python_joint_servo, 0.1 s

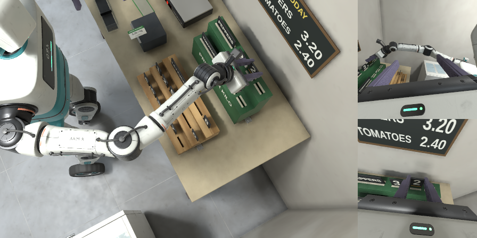R joints 94 16 -93 54 73 -41 -154, 794 -68 259, 74 28 -61, 35 -94 0, 44. L joints 61 56 -9 133 -66 62 27, 336 80 516, 30 -93 -20, -87 -36 35, 128. Torso joints 390. Base. Camera 460 -500 1312, 5 26 -96, 99 -13 2
right.servo_j([1.635, 0.277, -1.623, 0.936, 1.280, -0.722, -2.682])
right.gripper.move(0.044)
left.servo_j([1.069, 0.981, -0.152, 2.318, -1.160, 1.090, 0.477])
left.gripper.move(0.128)
torso.move(0.390)
base.move(0.000, 0.000, 0.000)

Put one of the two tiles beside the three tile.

right.servo_j([1.627, 0.278, -1.625, 0.939, 1.271, -0.715, -2.675])
right.gripper.move(0.033)
